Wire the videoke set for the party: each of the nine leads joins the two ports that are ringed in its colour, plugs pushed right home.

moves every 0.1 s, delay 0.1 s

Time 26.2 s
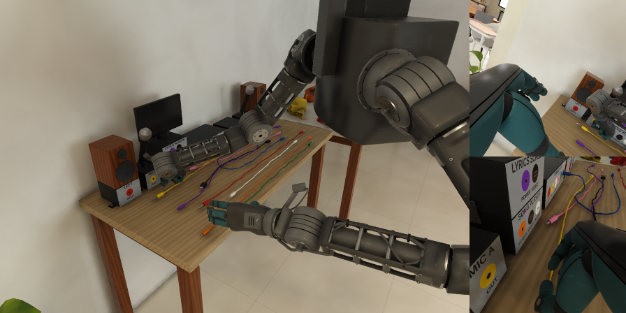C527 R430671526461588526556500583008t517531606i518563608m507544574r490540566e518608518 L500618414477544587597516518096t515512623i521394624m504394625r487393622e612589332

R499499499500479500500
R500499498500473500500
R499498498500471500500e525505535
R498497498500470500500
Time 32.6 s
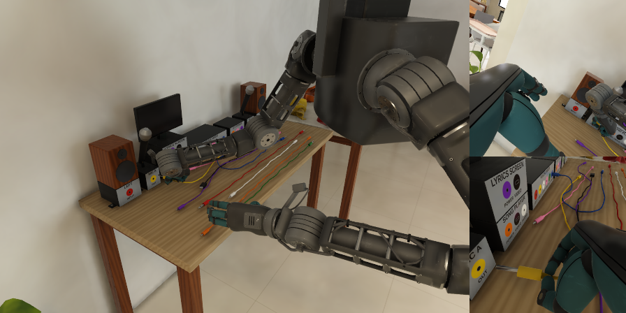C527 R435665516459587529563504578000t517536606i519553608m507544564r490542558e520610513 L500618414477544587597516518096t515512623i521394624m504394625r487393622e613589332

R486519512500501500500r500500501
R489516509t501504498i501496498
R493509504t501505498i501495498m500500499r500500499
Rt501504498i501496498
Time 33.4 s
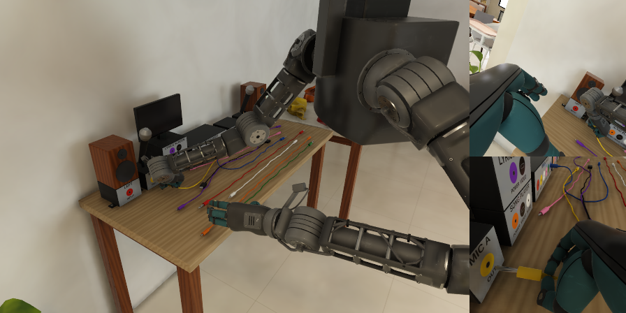C527 R429672520460587530564504577000t517536606i519553608m507544565r490542558e515606511 L500618414477544587597516518096t515512623i521394624m504394625r487393622e612589332

R497501504491501505500e506504512
R496501504490501505500e508505513
R497501504490501505500e507505511
R498501501e505503505
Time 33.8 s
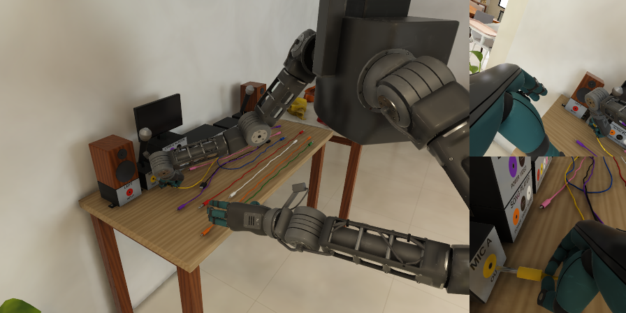C527 R427673521455587520565517574000t517536606i519553608m507544566r490542559e518608516 L500619414477544587597516518096t515512623i521394624m504394625r487393622e612589332

hold
hold
hold
hold
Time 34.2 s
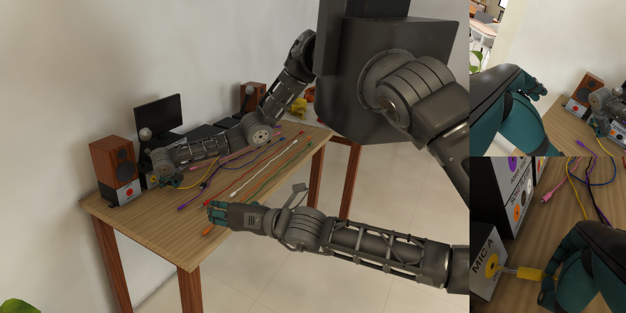C527 R427673521454587517565520573000t517536606i519553608m507544566r490542559e518608516 L500618414477544587597516518096t515512623i521394624m504394625r487393622e612589332

R497499503
R494498505
R493498506
R493499506
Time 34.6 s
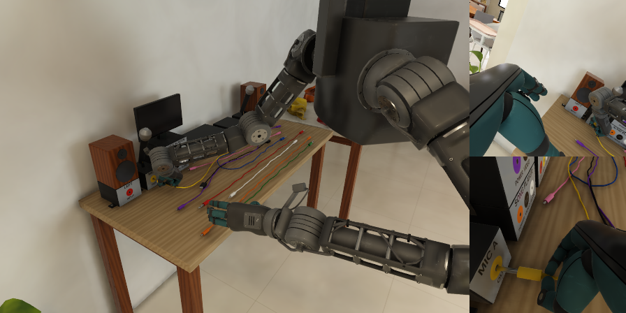C527 R425672523454587517565520573000t517536606i519553608m507544566r490542559e516607516 L500618414477544587597516518096t515512623i521394624m504394625r487393622e612589332

hold
hold
hold
R494499504t501504498i501496498m500500501
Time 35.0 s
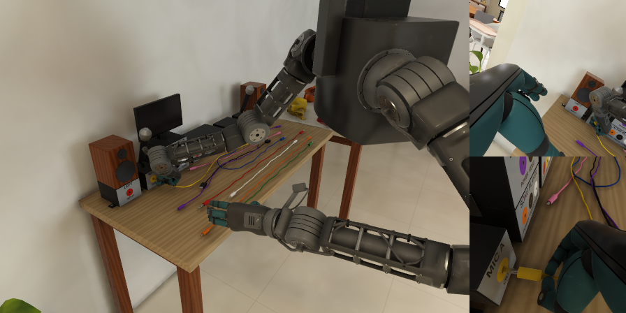C527 R424673523454587517565520573000t517536606i519553608m507544566r490542559e515607516 L500618414477544587597516518096t515512623i521394624m504394625r487393622e612589332

R489498508
R483495513m499500500
R481493517t502505498i501495497m500500498r500500499
R481491518500501501500t502506497i501494497r500500498
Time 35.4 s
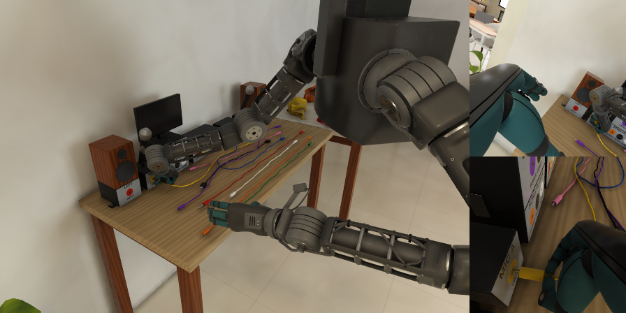C527 R420672526454588516565520574000t516536606i519553608m506544566r490542559e511603516 L501619413477544587597516518096t515512623i521394624m504394625r487393622e613589332

R483491518t502507497i501493497m500501498r500501498
R486491516t502508496i501493496m500501498
R487491515t503509496i502492496r500501499
R493495508
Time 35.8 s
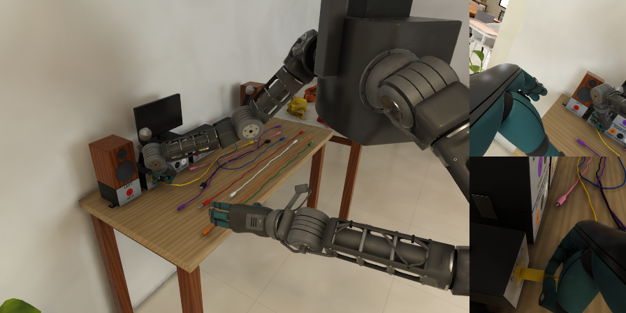C527 R419672527455588516566520573000t516536606i519553607m507545563r490543556e509602516 L501619412477544586597515518096t515512623i521394624m504394625r487393622e613589332

R498499501
R498499500
hold
hold
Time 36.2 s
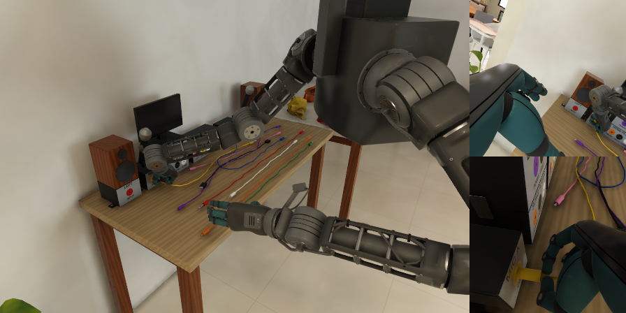C527 R420672526454587517566520573000t518536607i523552608m507545563r490543556e511603515 L500619414477544587597516518096t515512623i521394624m504394625r487393622e612589332

R497499501i497493496
R498499500t501506497i497496497m500499502r500499502
Rt500499499i496504499m500500506r500497506
R502498499500499500500t501494501i498510500m500497509r500499507
R505489497t500493502i498511501m499499509r500499506
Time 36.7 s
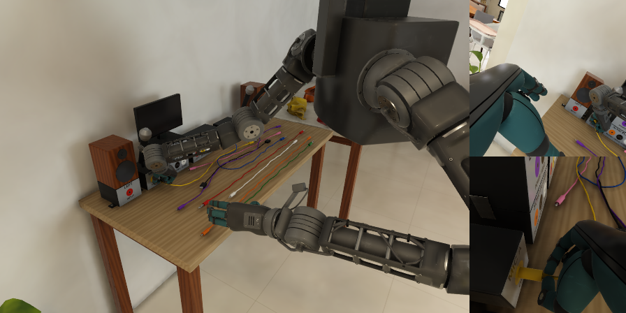C527 R420672526454587517565521573000t517536606i519555607m507544567r490541560e511604515 L500618414477544587597516518096t515512623i521394624m504394625r487393622e612589332

R509479496t500495500i498508500r500499505
R518472500501499499500i499503500
R529472508502498498500
R536483525504498497500e536518521
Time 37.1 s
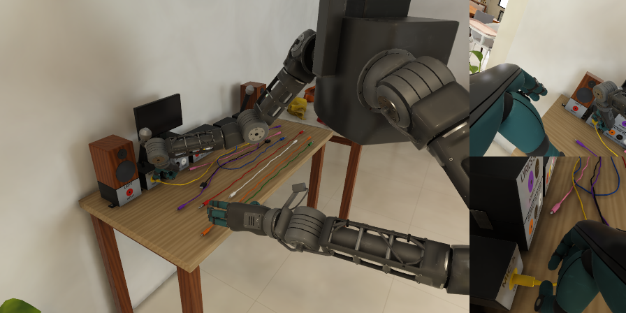C527 R425663526454587517564519574008t517530606i518564608m506543574r490540566e520609521 L500618413477544587597516518096t515512623i521394624m504394625r487393622e612589332

R538494541505497496500e538514526
R538499548506496496500e539509533
R538500549506496496500e538505536
R539501548506496496500e538501536
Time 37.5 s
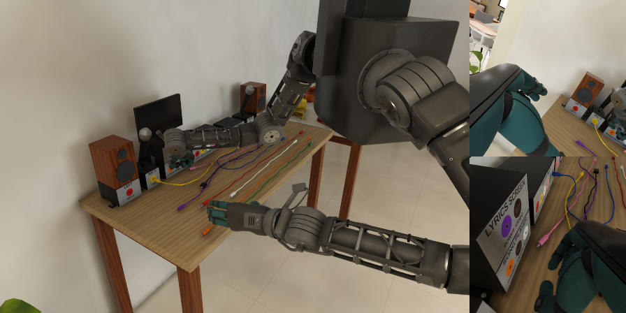C527 R441660543458588521561511578008t517530606i518564608m506543574r490540566e536614534 L500618414477544587597516518096t515512623i521394624m504394625r487393622e612589332

R537502547506496496500
R531510539505497497500
R523519529503498497500
R512523515
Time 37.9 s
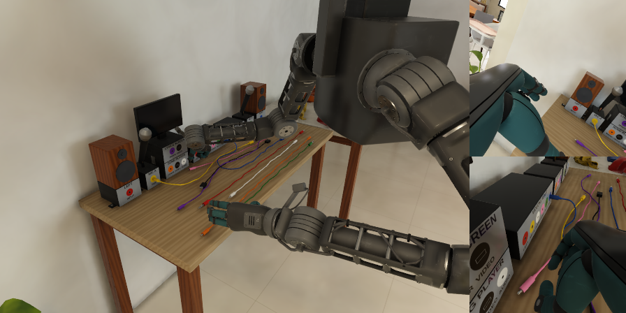C527 R456663562461588526557502582008t517530606i518564608m506543574r490540566e549613545 L500619414477544587597516518096t515512623i521394624m504394625r487393622e612589332

R504522505
R500514500
hold
hold
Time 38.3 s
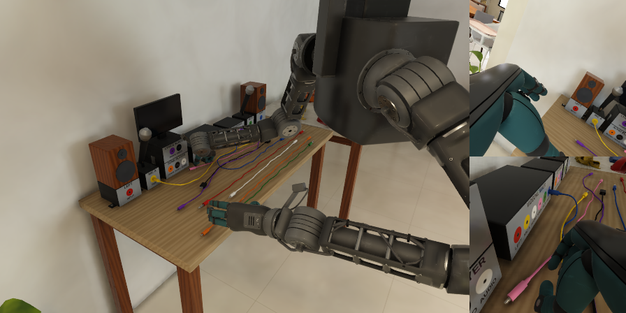C527 R458670564462589526557501582008t517530606i518564608m506543574r490540566e550613544 L500618413477544587597516518096t515512623i521394624m504394625r487393622e612589332

hold
R500504508501500500500
R500508518
R500510525e499495510
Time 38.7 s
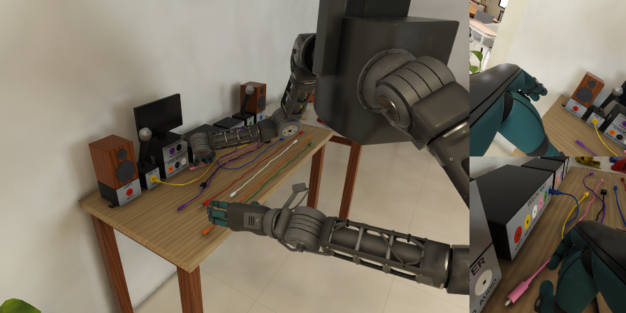C527 R457672568462588527557500582008t517530606i518564608m506543574r490540566e550613545 L500618413477544587597516518096t515512623i521394624m504394625r487393622e612589332

R500512527
R500514523
R501516516500499501500
R502516508
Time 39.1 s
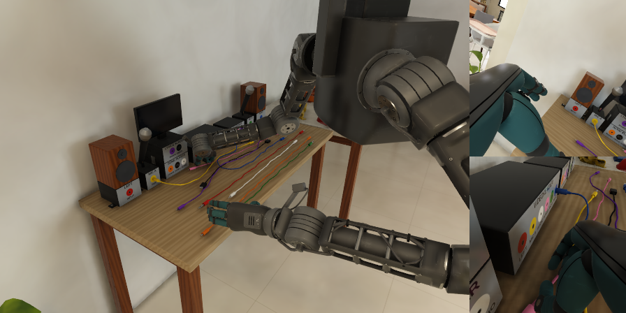C527 R457678577461588527557500582008t517530606i518564608m506543574r490540566e549611548 L500618414477544587597516518096t515512623i521394624m504394625r487393622e612589332

R504514501
R510508492
R517502487
R518493487
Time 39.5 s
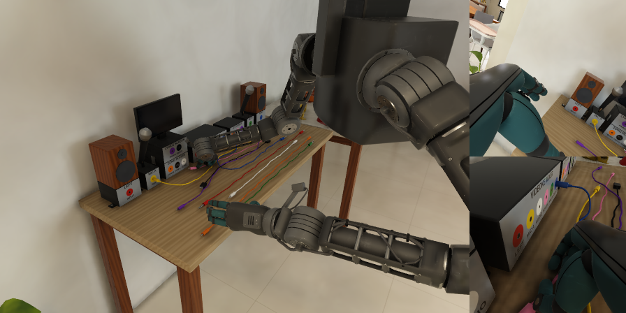C527 R461681576460588527556500583008t519531606i518564608m506543574r490540566e552612547 L500618414477544587597516518096t515512623i521394624m504394625r487393622e612589332

R513482490t498499501
R505476496t499500501e509497508
R501478499e504496508
R500488500
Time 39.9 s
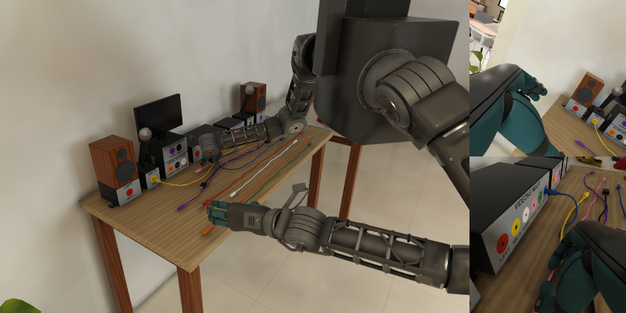C527 R464672573461588527556500583008t517530607i518564608m506543574r490540566e557611550 L500618414477544587597516518096t515512623i521394624m504394625r487393622e612589332

hold
hold
hold
R499499500500490500500
R498498499500480500500
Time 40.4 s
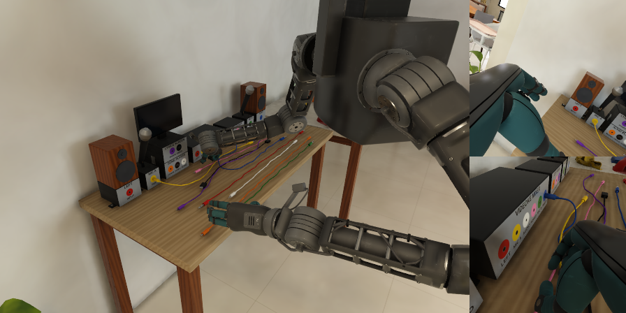C527 R464672573460588526555500583008t517530607i518564608m506543574r490540566e558611551 L500618414477544587597516518096t515512623i521394624m504394625r487393622e612589332

R499498500500475499500
R498497499500473500500e521481528
R497497499500472500500
R497497499500472500500
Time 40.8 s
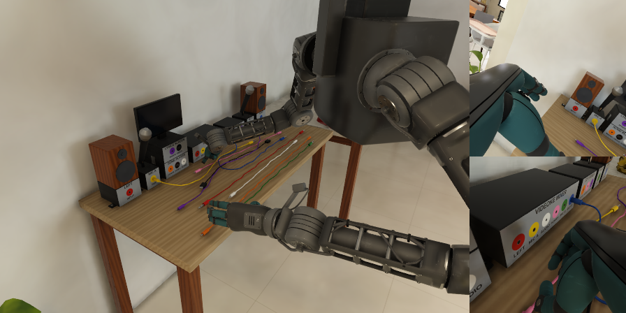C527 R463670572454588510521500598008t517530607i518564608m506543574r490540566e567603562 L500618413477544587597516518096t515512623i521394624m504394625r487393622e612589332

R497497499500472500500e513473529
R496497499499472500500
R496497499499472500500
R496497499500472500500e501468525
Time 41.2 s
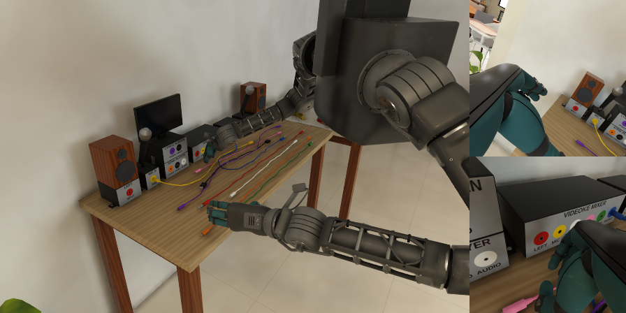C527 R461669571454588491479500598008t517530607i518564608m506543574r490540566e571591574 L500618414477544587597516518096t515512623i521394624m504394625r487393622e613589332

R497499499500473500500e496468524
R497501500500476500500
R498508499499485500500
R499515499
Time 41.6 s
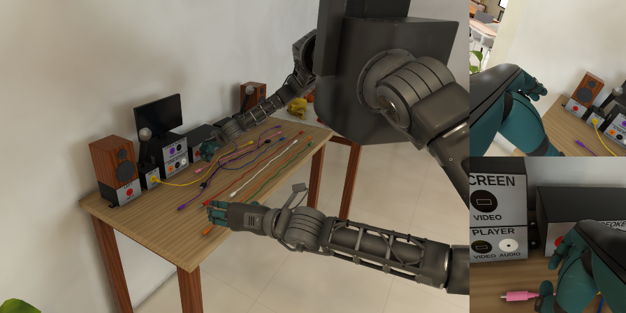C527 R460669570461589475445499584008t517530607i518564608m506543574r490540566e569582581 L500619414477544587597516518096t515512623i521394624m504394625r487393622e613589332

R499512499
hold
R500500501
hold
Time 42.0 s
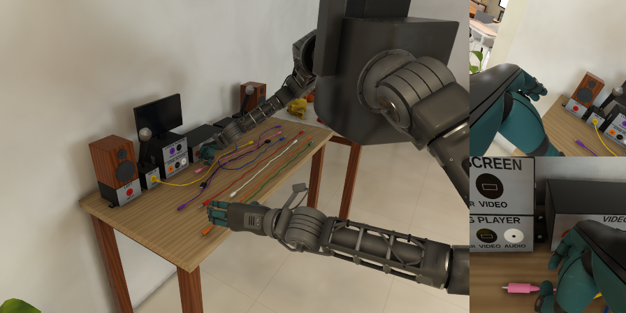C527 R460673570461588474444500583008t517530607i518564608m506543574r490540566e568584580 L500618414477544587597516518096t515512623i521394624m504394625r487393622e613589332

hold
hold
R499503500500491500500
R499506500500483500500
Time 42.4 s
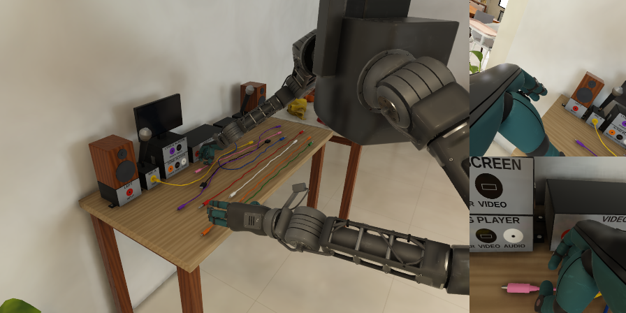C527 R460673570461588473443500582008t517530607i518564608m506543574r490540566e568583580 L500618414477544587597516518096t515512623i521394624m504394625r487393622e612589332

R499507500500480500500
R499506499500482500500
R499503499500489500500
hold
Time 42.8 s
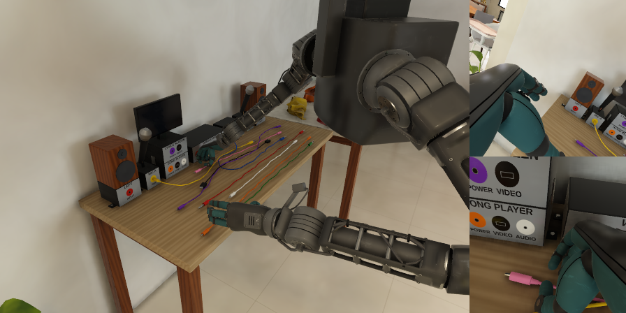C527 R460676569470589464423500564008t517530607i518564608m506543574r490540566e563578583 L500618414477544587597516518096t515512623i521394624m504394625r487393622e613589332

hold
hold
R497507495t500505499i500495500
R494513491499501500500
